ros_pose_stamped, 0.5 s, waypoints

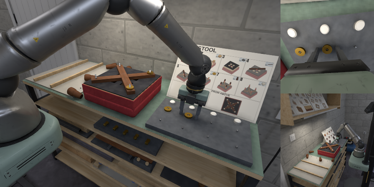R 495 -424 36, 0 1 -100, 0 -100 -1, 56. Base. Camera -92 -505 457, 75 42 -51, 49 -87 2
pose: {position: {x: 0.4955, y: -0.4237, z: 0.0358}, orientation: {x: -1.000, y: 0.000, z: -0.001, w: 0.003}}
gripper: {position: 0.0564}
base: {forward: 0.0000, left: 0.0000, turn_left: 0.000}

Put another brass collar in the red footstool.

pose: {position: {x: 0.4955, y: -0.4237, z: 0.0378}, orientation: {x: -1.000, y: 0.000, z: -0.001, w: 0.003}}
gripper: {position: 0.0230}
base: {forward: 0.0000, left: -0.0005, turn_left: 0.000}
